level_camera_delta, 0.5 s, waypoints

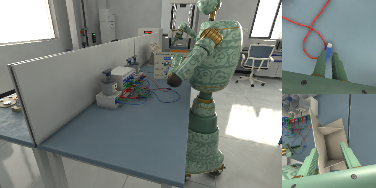R 338 186 1755, -51 75 -42, 1 49 87, 50. L 235 440 1243, -17 96 22, 78 0 62, 14. Base. Camera 499, 0 40 92, 100 -1 0

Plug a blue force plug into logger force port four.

R500500500499500500500 L495504505500500500506 B500500500
